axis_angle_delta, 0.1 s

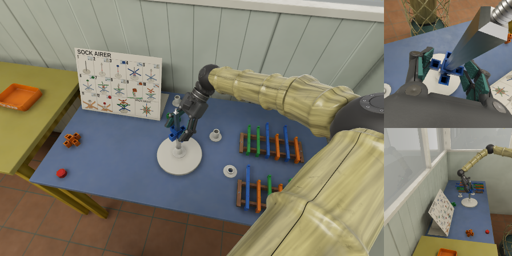R 694 -143 926, -54 38 -75, 58 81 0, 71. Camera 273 -302 1552, 58 14 -80, 25 -97 1

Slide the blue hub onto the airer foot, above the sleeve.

position: -0.1 0.0 -3.7; rotation: -0.62 -0.79 0.06 0.2; gripper: 6.1
